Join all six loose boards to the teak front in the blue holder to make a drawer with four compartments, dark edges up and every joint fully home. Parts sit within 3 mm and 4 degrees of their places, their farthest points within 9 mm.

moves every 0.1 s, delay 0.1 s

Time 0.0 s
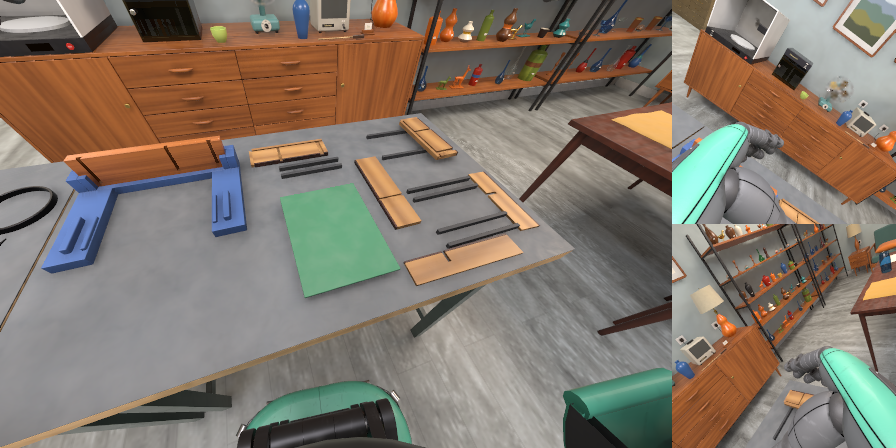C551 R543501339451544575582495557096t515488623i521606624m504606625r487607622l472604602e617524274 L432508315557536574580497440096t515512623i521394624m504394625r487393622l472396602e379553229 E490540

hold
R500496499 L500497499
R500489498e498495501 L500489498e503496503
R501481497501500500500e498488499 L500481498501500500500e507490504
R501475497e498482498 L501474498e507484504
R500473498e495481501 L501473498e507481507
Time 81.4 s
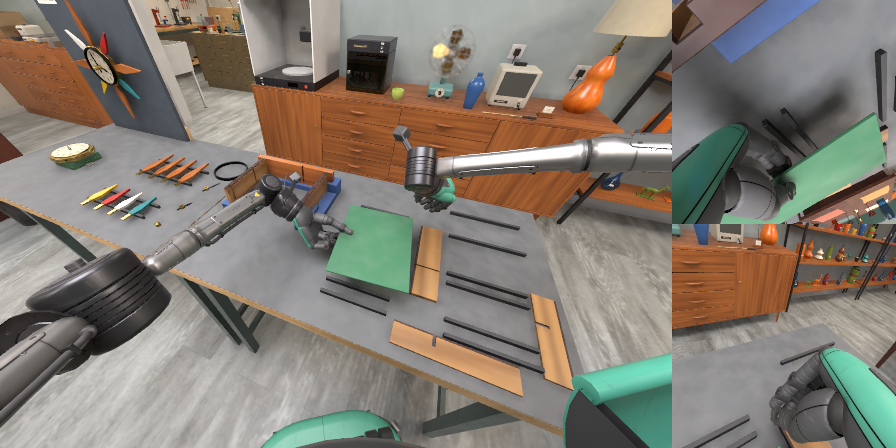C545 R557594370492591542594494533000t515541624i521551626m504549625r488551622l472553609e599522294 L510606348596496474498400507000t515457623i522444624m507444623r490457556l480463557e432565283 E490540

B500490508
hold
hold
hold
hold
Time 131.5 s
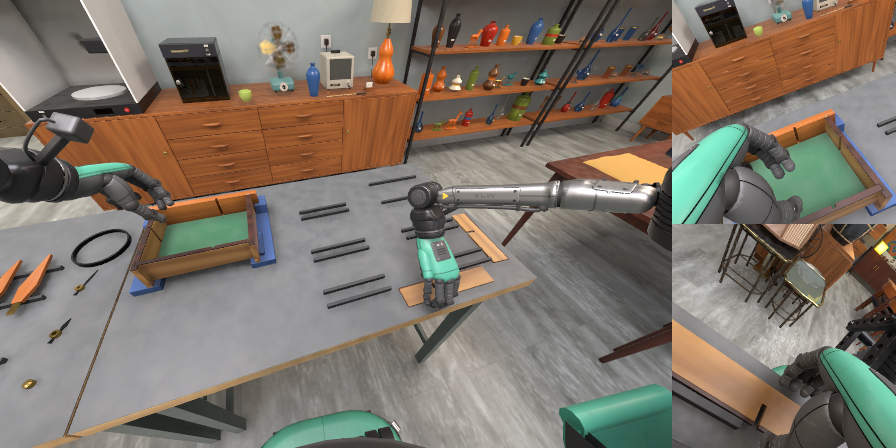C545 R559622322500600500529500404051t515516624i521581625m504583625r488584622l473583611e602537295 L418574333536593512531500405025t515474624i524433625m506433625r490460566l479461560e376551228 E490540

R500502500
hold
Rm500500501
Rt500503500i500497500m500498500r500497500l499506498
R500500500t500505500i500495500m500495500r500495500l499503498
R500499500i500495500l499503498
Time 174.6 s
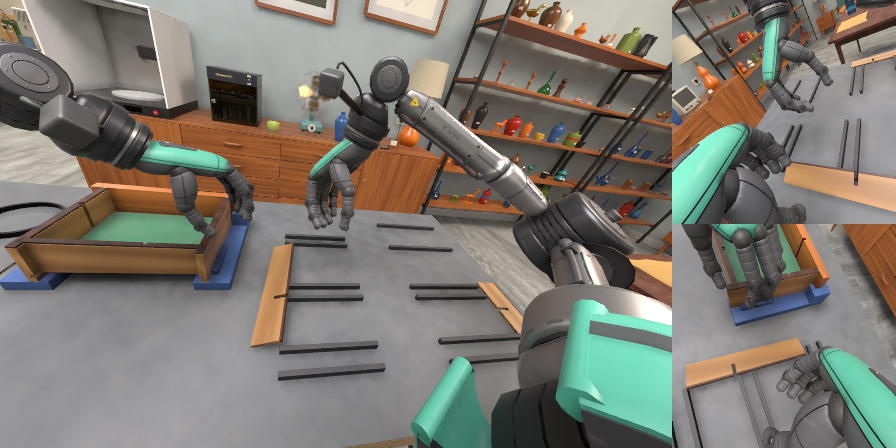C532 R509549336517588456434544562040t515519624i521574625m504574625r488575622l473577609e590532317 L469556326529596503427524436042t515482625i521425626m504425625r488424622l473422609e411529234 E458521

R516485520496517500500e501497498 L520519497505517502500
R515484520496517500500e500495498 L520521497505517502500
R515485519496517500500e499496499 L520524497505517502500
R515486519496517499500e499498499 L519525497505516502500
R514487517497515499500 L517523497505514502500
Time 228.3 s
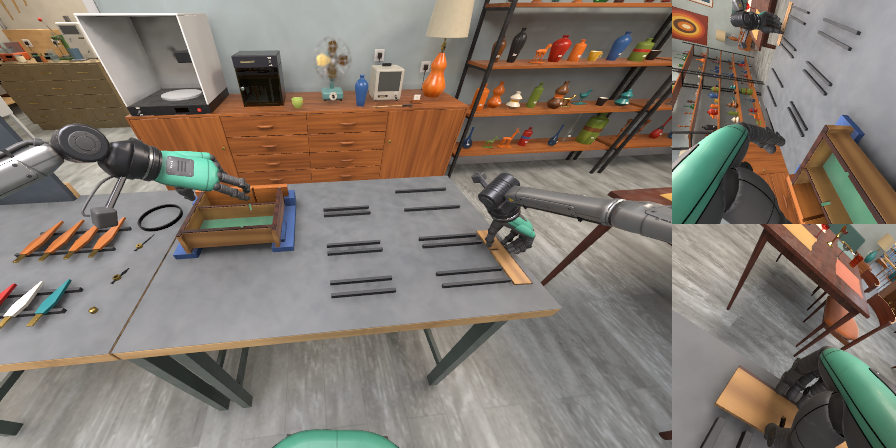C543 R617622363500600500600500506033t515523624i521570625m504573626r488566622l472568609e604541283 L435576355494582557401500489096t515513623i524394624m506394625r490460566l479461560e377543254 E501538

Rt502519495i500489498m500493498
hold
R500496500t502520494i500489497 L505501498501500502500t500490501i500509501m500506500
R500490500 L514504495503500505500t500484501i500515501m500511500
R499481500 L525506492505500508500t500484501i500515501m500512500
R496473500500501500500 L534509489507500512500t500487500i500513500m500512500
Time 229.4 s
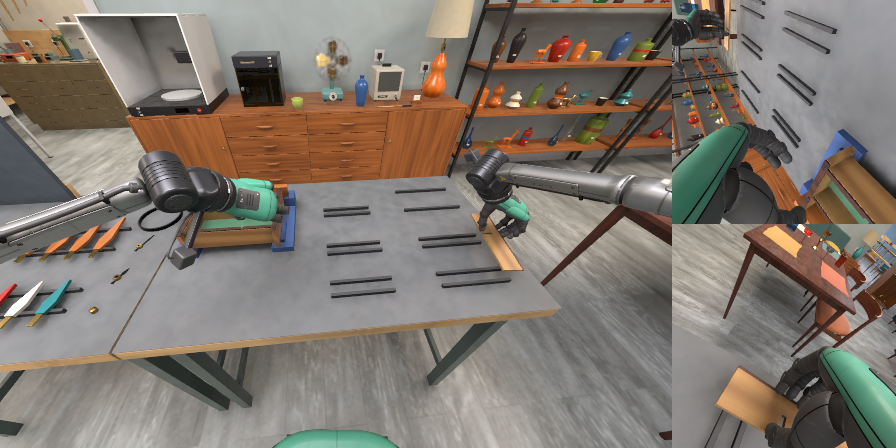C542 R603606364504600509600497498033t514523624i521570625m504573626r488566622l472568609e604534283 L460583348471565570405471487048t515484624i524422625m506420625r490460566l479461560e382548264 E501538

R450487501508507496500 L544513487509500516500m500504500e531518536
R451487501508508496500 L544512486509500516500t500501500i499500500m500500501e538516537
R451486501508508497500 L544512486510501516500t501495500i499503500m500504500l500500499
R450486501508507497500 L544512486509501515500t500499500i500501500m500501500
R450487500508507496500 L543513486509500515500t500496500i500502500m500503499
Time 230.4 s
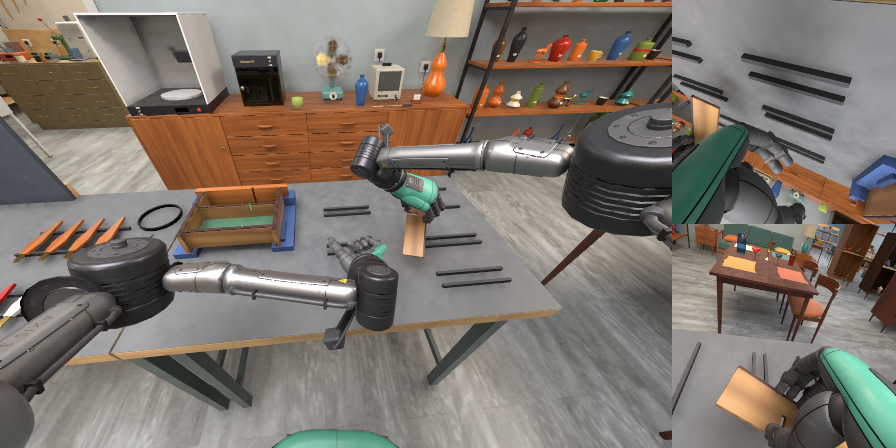C543 R547590366525590536593487466033t514523624i521570625m504573626r488566622l472568609e566526299 L508596333447509584437429468040t515481624i523426625m506426625r490460566l479461559e438566295 E501538

R450486501508507496500e448503503 L542513486509500515500
R450487500509507497500e451514500 L542513487509500515500e555514489
R451487499509507497500e448514496 L541512489508501514500e550520480
R460490493507507497500e454504493 L532509495507501513500e537519479
R477496483506505497500e478490495 L515503509505501509500e517512487
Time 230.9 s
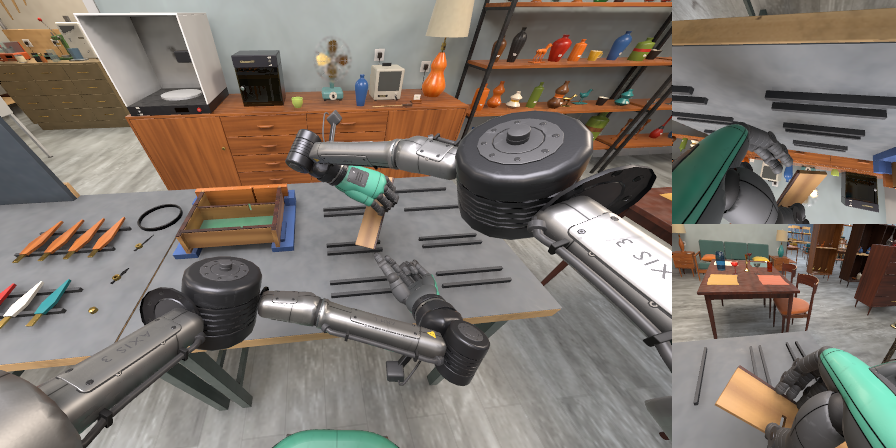C543 R522583365537582544587487452033t514523624i521570625m504573626r488566622l472568609e539530298 L529601328448481583457421455040t515481624i523426625m506426625r490460566l479461559e466573288 E501538

R495501477504502498500e504484499 L501499518503501506500e500508495
R506504479e517486502 L494496520e490507499
R509504485e516491502 L493497515e489506499
R506502493 L495498508
hold
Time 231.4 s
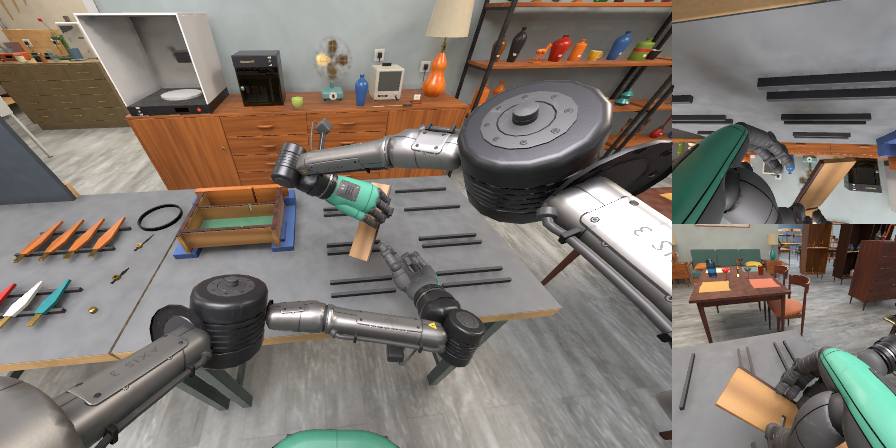C543 R523584356539579547586488450033t514523624i521570625m504573626r488566622l472568609e543524299 L528599336450476583461420454040t515481624i523426625m506426625r490460566l479461559e464576286 E501538

hold
R500500499500501500500
hold
hold
R500499500 L496497507500497500500t500495500i500505500m500505500e500503498
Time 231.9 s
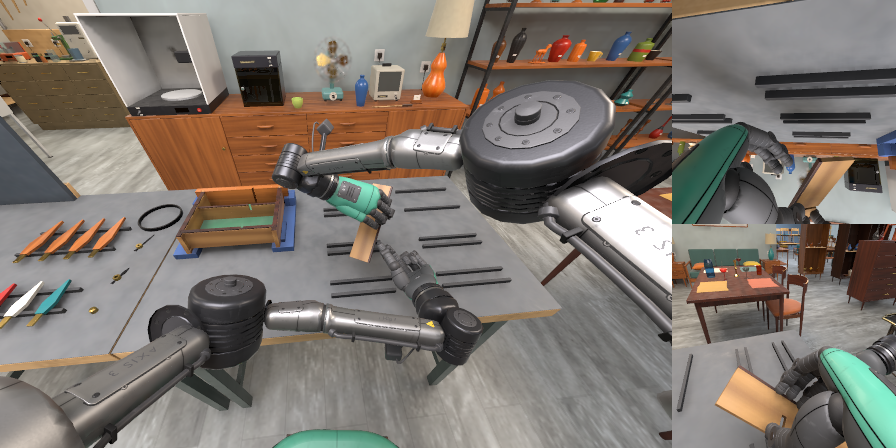C543 R523584356539580546585488449033t514523624i521570625m504573626r488566622l472568609e543524299 L528599336450476583461420454040t515481624i523426625m506426625r490460566l479461559e464576286 E501538

L491493514500495501500e499505497
L489493517500496501500t500495500i500505500m500505500e496502500
L489494516t500496500i500505500m500505500
L491495513500499500500t500496500i500504500m500504500
L493496510t500496500
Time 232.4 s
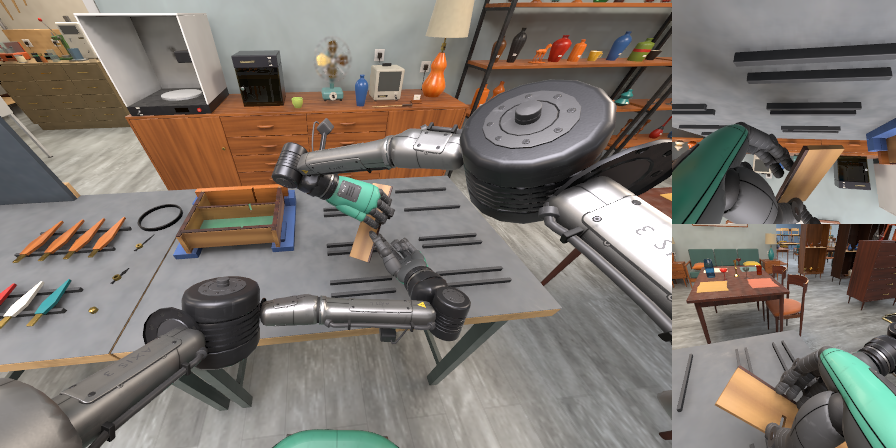C543 R523584356539580546585488449033t514523624i521570625m504573626r488566622l472568609e543524299 L523596343446476580464420452026t515475624i524433625m506433625r490460566l479461559e462576287 E501538

Lm500502499
L499499501t501491498i500505499m500505498r500500498l500500499
Lt500499500i500501500m500501500r500500501l500500501
Lm500499501r500500501
Lt499501501i500501500m500500501r500500501
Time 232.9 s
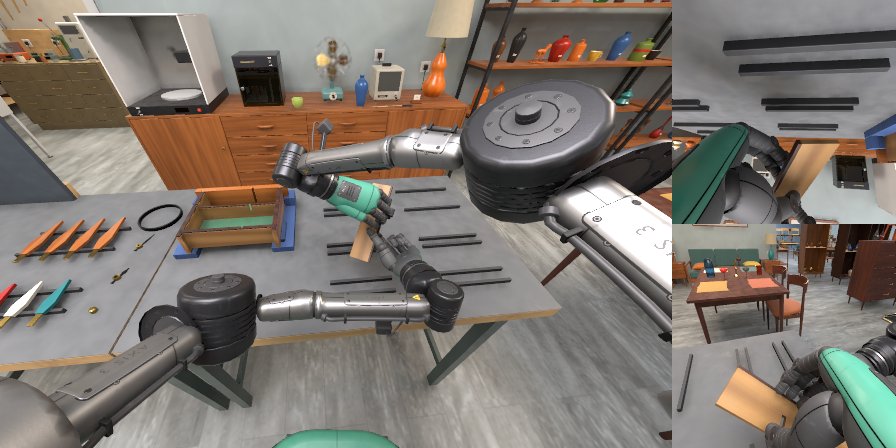C543 R523584356539580546585488449033t514523624i521570625m504573626r488566622l472568609e543524299 L522596345445476580465420452019t515470624i523436625m506436625r490460566l478461560e461576287 E501538

Lt500497500i500504500m500504500
Lt500496500m500505500
Lt500495500i500504500m500505500
Li500504500m500505500
Lt500496500i500504500m500505500
Lt500496500i500505500m500505500
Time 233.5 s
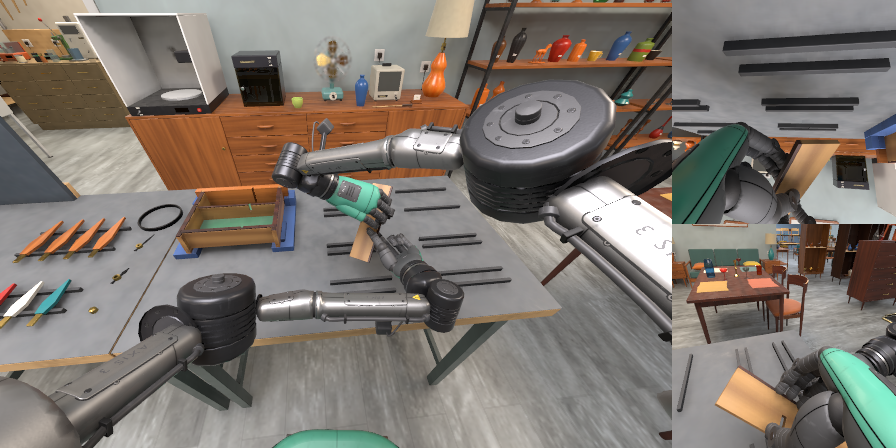C543 R523584356539580546585488449033t514523624i521570625m504573626r488566622l472568609e543524299 L522596345445476580465420452008t515465624i524442625m506442625r490460566l478461560e461576287 E501538

Lt500496500i500499500m500499500
Lt500496500i500499500
Lt500494498i499504499m500505498l501500499
Lt502483493i498511496m499512495r500500497l501500497
Lt503472486i497517493m499517492
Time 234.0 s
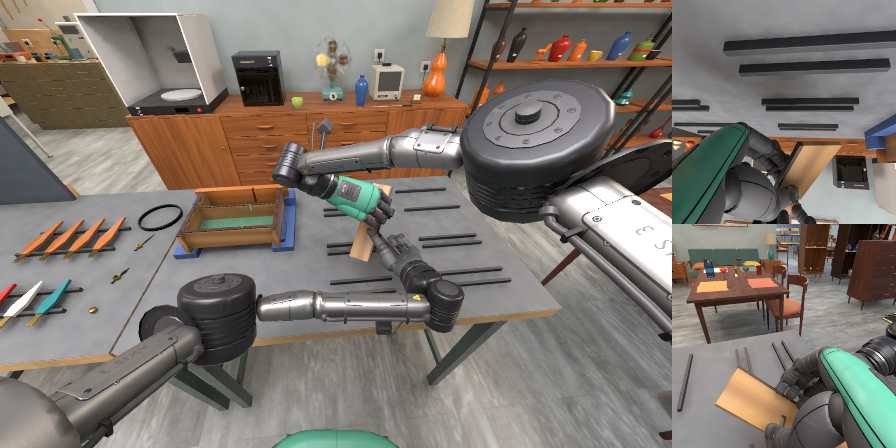C543 R523584356539580546585488449033t514523624i521570625m504573626r488566622l472568609e543524299 L522596345445476580465420452002t515461624i524443626m506443626r490460566l479461560e461576287 E501538

Lt504470484i497516493m499516491r500500497
Lt504470484i497516493m498516491r500500497l501500497
Li496516493r500500497
Lr500500497
Lr500500497l500500498
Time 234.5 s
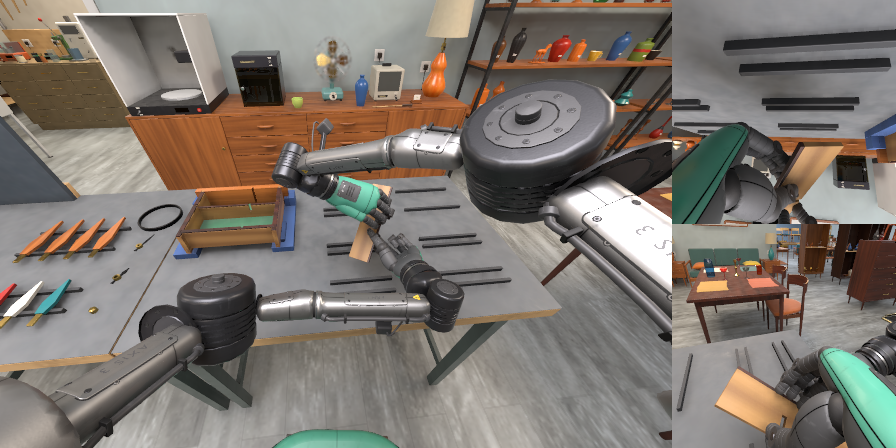C543 R523584356539580546585488449033t514523624i521570625m504573626r488566622l472568609e543524299 L522596345445476580464420452000t516460624i526446625m510445625r490460561l479461555e461576287 E501538

Ll502502502
hold
hold
Ll501502503
Ll501502503
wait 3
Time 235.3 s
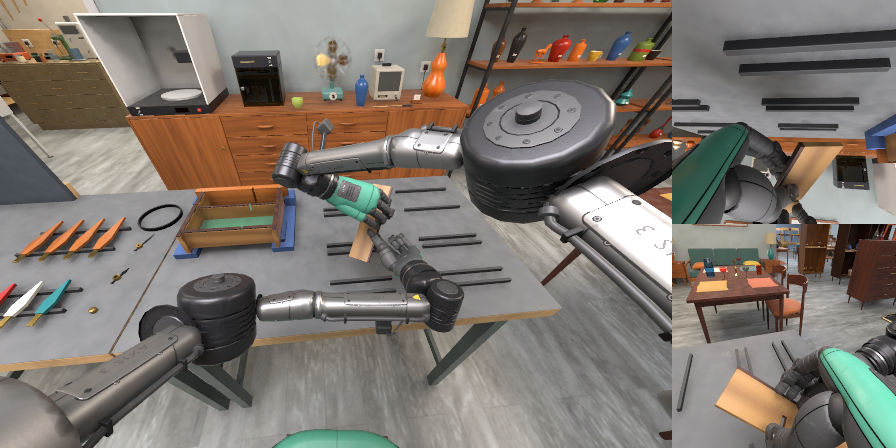C543 R523584356539580546585488449033t514523624i521570625m504573626r488566622l472568609e543524299 L522596345445476580465420452000t516460624i524445625m509445625r491460559l481465559e461576287 E501538

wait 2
Rt503516496i499491498m500494498r500502500l500502500
Rt502503500i500502500m500503499r499511501l501507501
Rt501487501i500514501m500510500r500516501l499520500
Rt501481501i500518500m501511500r500519500l499521499
Rt501478500i500516500m500513500r500514499l500515498
hold
Rt500496499
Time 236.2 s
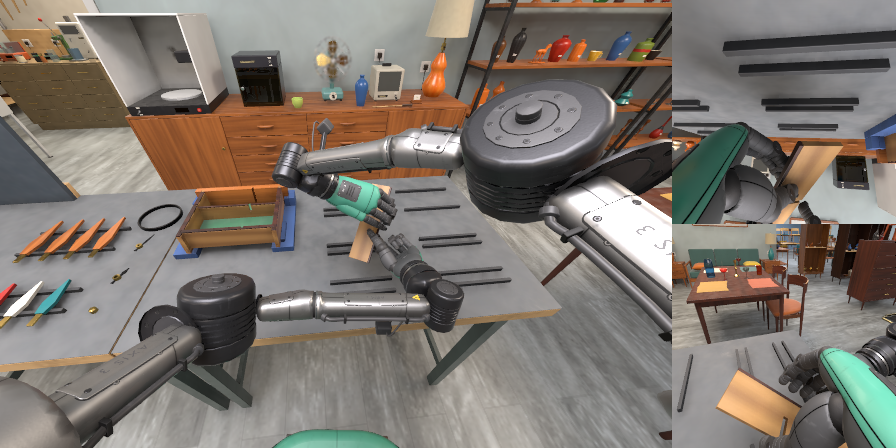C543 R523584356539580546585488449067t515505625i521588626m504586626r488588622l472591609e543524299 L522596345445476580465420452000t516460624i524445625m509445625r491460559l481465559e461576287 E501538

Rt500501500
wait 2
R498495497
R494487493e497487497
R498481489e501477496
R509478487e513474496
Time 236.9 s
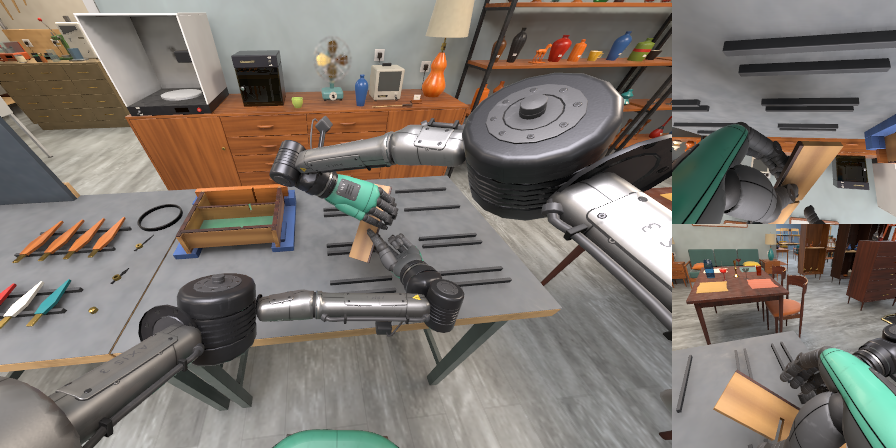C543 R522582355539580546585488449070t515504624i521589626m504589625r487589622l472591609e543522298 L522596345445476580465420452000t516460624i524445625m509445625r491460559l481465559e461576287 E501538

R525483490e526478498
R540492495e535482498
R549499499 L496498502499500498500
R550500499 L488494505497500495500
R545499499 L478488509495500491500
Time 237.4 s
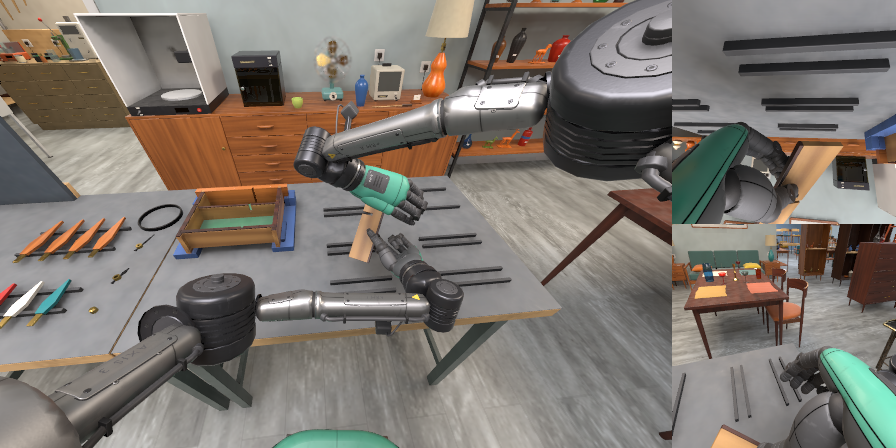C543 R539575351539579547585488449070t515504624i521589626m504589625r487589622l472591609e562509296 L520595345445478581463420453000t516460623i524445625m509445625r491460559l481465559e457576288 E501538

R538499499 L469484511493501487500
R531499499 L463482512492501485500
R524500499 L461482513491500484500
R516500500 L461484514491500484500
R507500500 L462487515491500484500
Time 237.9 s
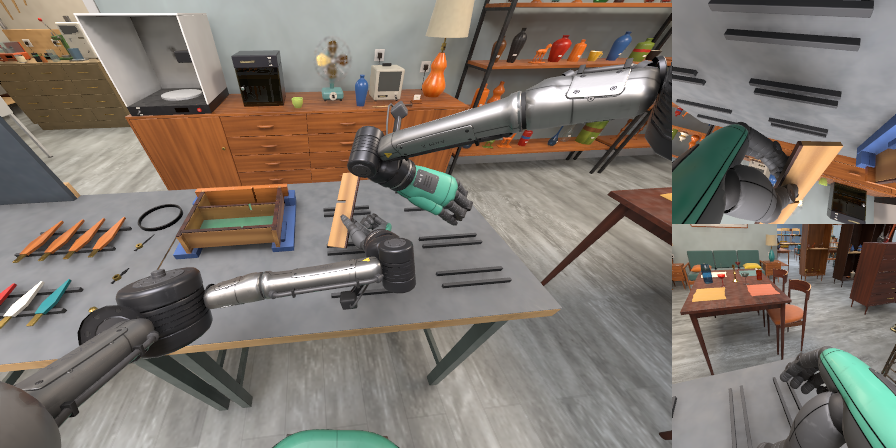C543 R557575351539580546585488449070t515504624i521589626m504589625r487589622l472591609e574507293 L503588352444505582442426465000t516460623i524445625m509445625r491460559l481465559e435575289 E501538

L461490515491500483500
L460493514492500483500
L460494514492500484500
L461494515491500484500
L461493515491500484500
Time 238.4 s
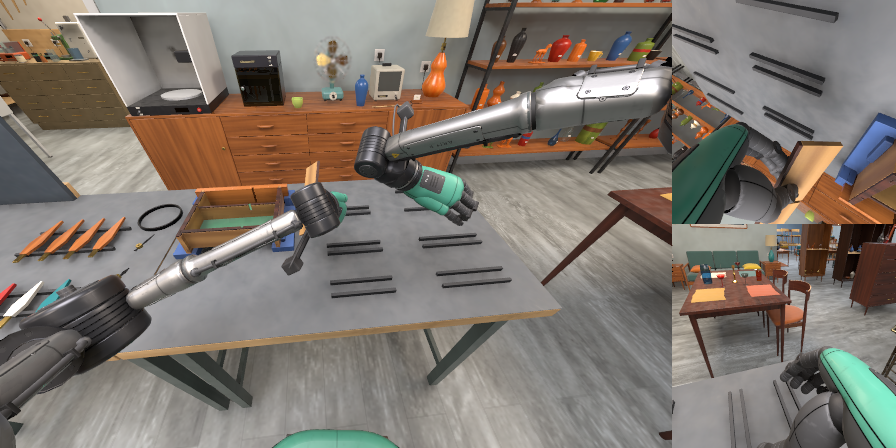C543 R558575351539580546585488449070t515504624i521589626m504589625r487589622l472591609e575507293 L482585359450535579422443476000t516460623i524445625m509445625r491460559l481465559e415574282 E501538

L460494515491500484500
L460494515491500483500
L460495514492501483500
L459497514492501484500
L459500515491500484500
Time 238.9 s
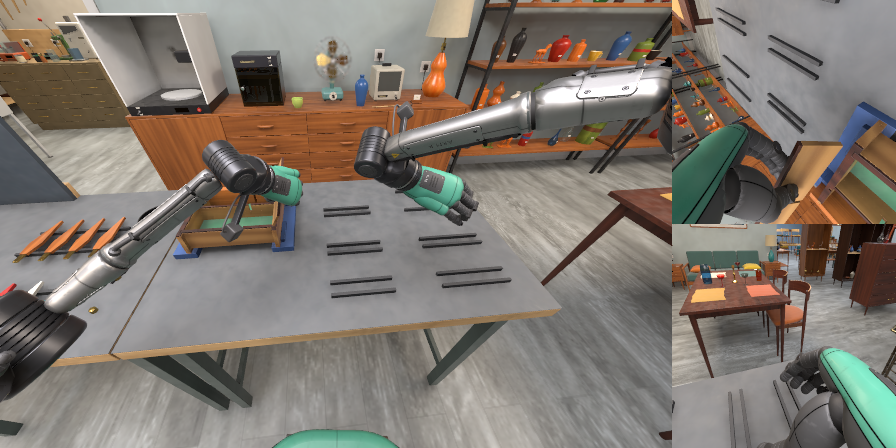C543 R558575351539580546585488449070t515504624i521589626m504589625r487589622l472591609e574507293 L461583367466560572407466485000t516460623i524445625m509445625r491460559l481465559e401571274 E501538

L460503515491500483500
L461506515491500483500
L462509514492500485500
L466510512493501486500
L475513509495501490500
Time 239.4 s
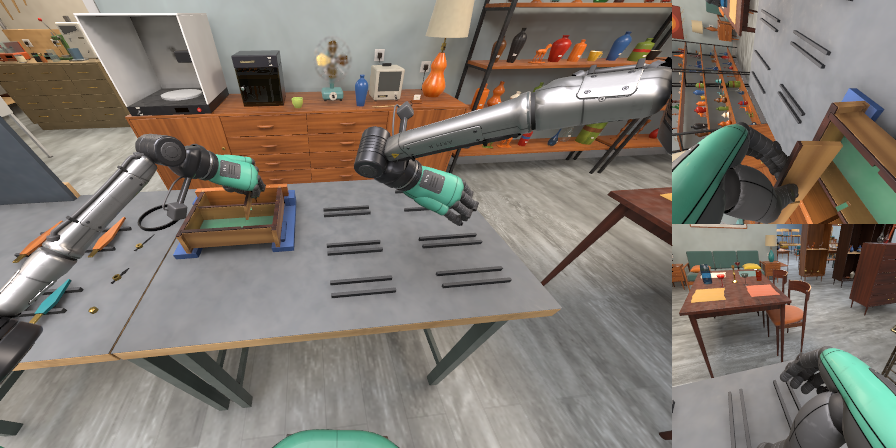C543 R558575351539580546585488449070t515504624i521589626m504589625r487589622l472591609e575507293 L441587375487579560401492488000t516460623i524445625m509445625r491460559l481465559e397569271 E501538

L487516505497500495500
L496514502
L499507500
L500502499500500500500
hold
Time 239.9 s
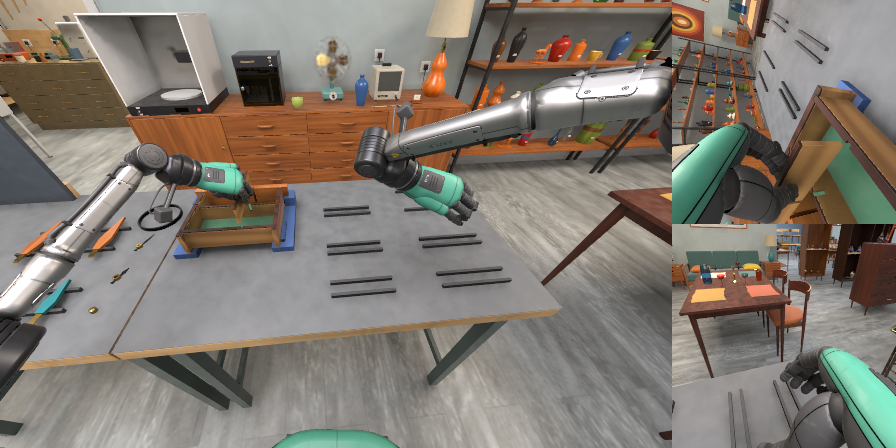C543 R558575351539580546585488449070t515504624i521589626m504589625r487589622l472591609e574507293 L436593377493582557401499489000t516460623i524445625m509445625r491460559l481465559e397570271 E501538

hold
L501500501500500498500
L501502502500501497500
L501505502500501498500
L500506501500501499500
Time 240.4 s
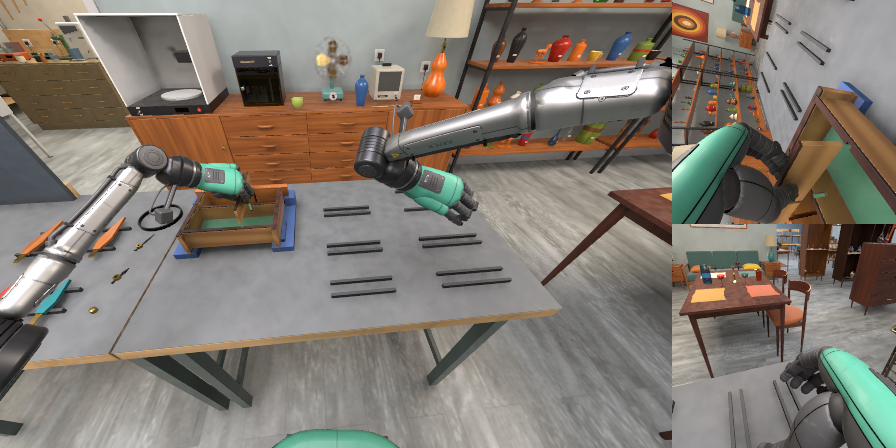C543 R558575351539580546585488449070t515504624i521589626m504589625r487589622l472591609e574507293 L436594377496582557401502490000t516460623i524445625m509445625r491460559l481465559e398571271 E501538

hold
hold
hold
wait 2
L500501500
hold
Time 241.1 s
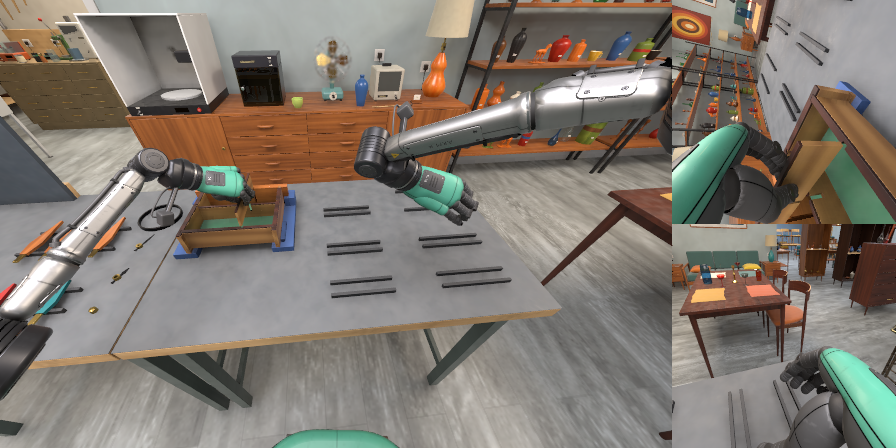C543 R558575351539580546585487449070t515504624i521589626m504589625r487589622l472591609e574507293 L436595377497582557400503490000t516460623i524445625m509445625r491460559l481465559e398572271 E501538

L501503500
L501504500
L500505500
L500504500
L500503499
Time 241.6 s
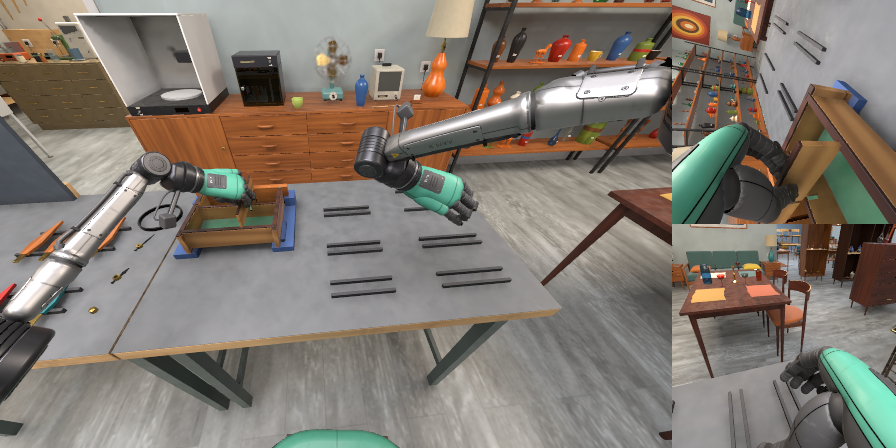C543 R558575351539580546585487449070t515504624i521589626m504589625r487589622l472591609e574507293 L436597377497582557400503491000t516460623i524445625m509445625r491460559l481465559e399572271 E501538

L500501499
hold
hold
hold
L500506500
L500512500500501500500e500501499
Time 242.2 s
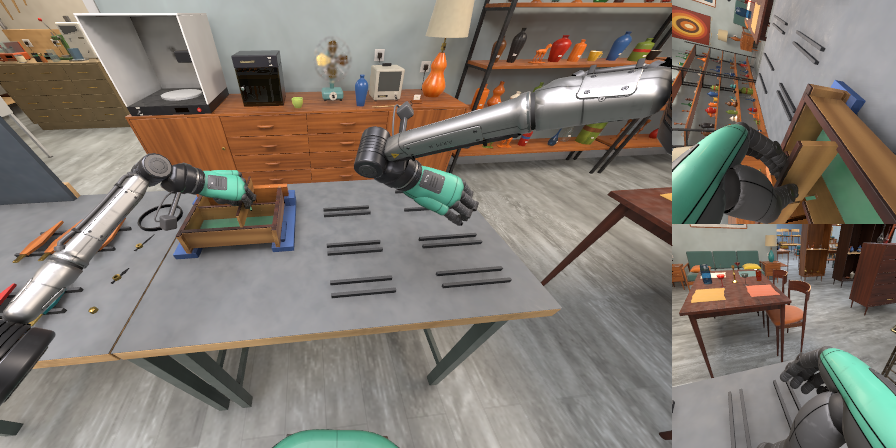C543 R558575351539580546585487449070t515504624i521589626m504589625r487589622l472591609e574507293 L436598377497582557400503491000t516460623i524445625m509445625r491460559l481465559e399572271 E501538

L500515500
L499514500
L500515500
L500515500
L500515499
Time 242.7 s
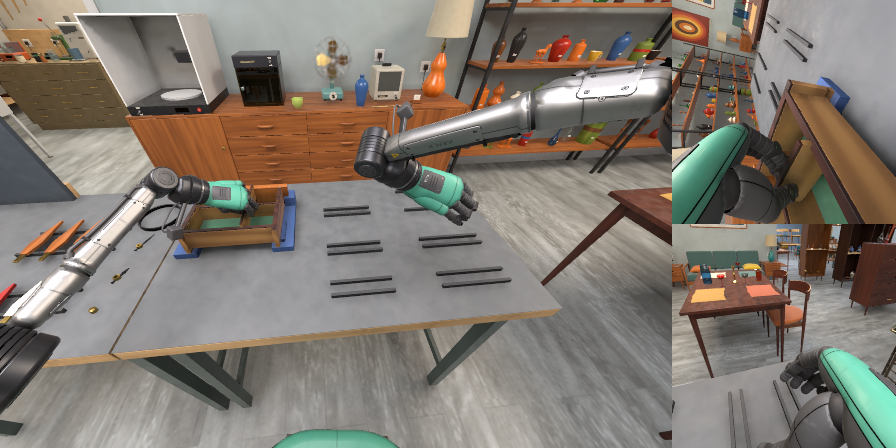C543 R558575351539580546585488449070t515504624i521589626m504589625r487589622l472591609e574507293 L436607377498582557400503492000t516460623i524445625m509445625r491460559l481465559e400575270 E501538

L500513500
L500507500
hold
hold
Lt502478490i497511495m497511494l500501501
Lt500493498i499503499m499503499l500500501
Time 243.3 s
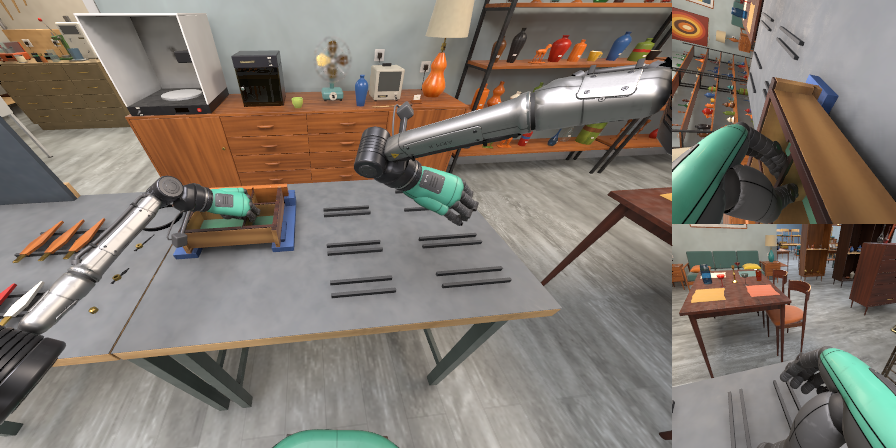C543 R558575351539580546585488449070t515504624i521589626m504589625r487589622l472591609e574507293 L436611377498582557400503491001t516461624i524445625m509445625r491460559l480466559e400576269 E501538

Lt500501500i500499500m500499500l500499500
Lt500501500i500499500m500499500l500499499
Lt500501500i500498500m500498500
Lt500502500i500498500m500498500l501500500
Lt500506500i500494500m500493500r500500502
Lt500509500i500492500m499492500r500500503l500498500
Lt499507500i499494500m498493500r500501503l499497501
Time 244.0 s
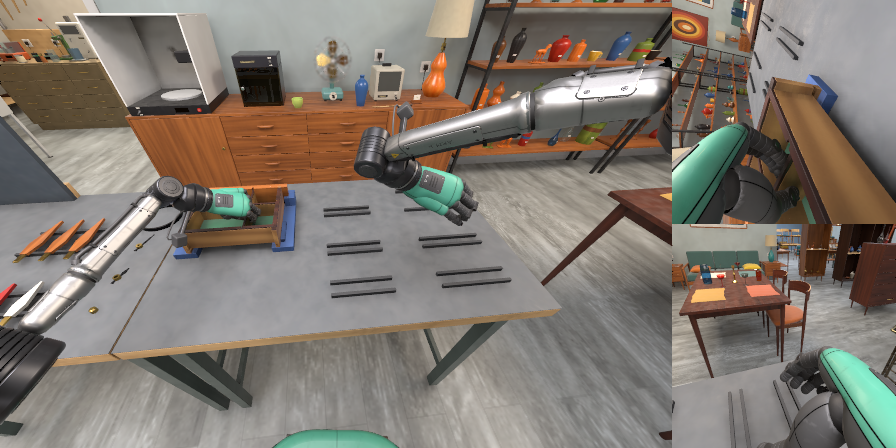C543 R558575351539580546585487449070t515504624i521589626m504589625r487589622l472591609e574507293 L436611377498582557400503491011t516466624i525440625m509439625r491460560l480465559e400576269 E501538

Lm498497500r500500502
Lm498499500r500500502l500499500
Lm499500500r500500502l500499500
hold
Lr500500502
L500498500
L500490500
